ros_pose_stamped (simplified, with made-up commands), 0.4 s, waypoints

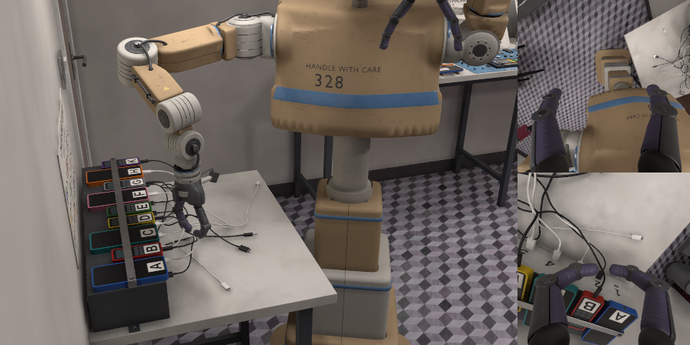R 348 -361 122, -2 1 -100, 63 78 0, 14, tips 0 -15 130, 0 15 130. L 255 124 559, 0 0 -100, 0 -100 0, 126, tips 0 75 146, 0 -74 147. Base. Camera 1510 -17 870, -89 -14 -44, -15 99 -2
right_pose: {position: {x: 0.3476, y: -0.3613, z: 0.1216}, orientation: {x: -0.335, y: -0.942, z: -0.003, w: 0.011}}
right_gripper: {position: 0.0142}
right_thumb: {thumb_x: 0.0000, thumb_y: -0.0154, thumb_z: 0.1298}
right_index: {index_x: 0.0000, index_y: 0.0153, index_z: 0.1304}
left_pose: {position: {x: 0.2550, y: 0.1241, z: 0.5592}, orientation: {x: 1.000, y: 0.000, z: 0.000, w: 0.000}}
left_gripper: {position: 0.1261}
left_thumb: {thumb_x: 0.0000, thumb_y: 0.0746, thumb_z: 0.1460}
left_index: {index_x: 0.0000, index_y: -0.0740, index_z: 0.1466}
base: {forward: 0.0000, left: 0.0000, turn_left: 0.000}

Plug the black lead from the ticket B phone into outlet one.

right_pose: {position: {x: 0.3148, y: -0.3388, z: 0.1094}, orientation: {x: -0.083, y: -0.997, z: -0.004, w: 0.004}}
right_gripper: {position: 0.0139}
right_thumb: {thumb_x: 0.0000, thumb_y: -0.0159, thumb_z: 0.1297}
right_index: {index_x: 0.0000, index_y: 0.0158, index_z: 0.1307}
left_pose: {position: {x: 0.2559, y: 0.1241, z: 0.5589}, orientation: {x: 1.000, y: 0.000, z: -0.001, w: 0.001}}
base: {forward: -0.0001, left: -0.0002, turn_left: 0.001}
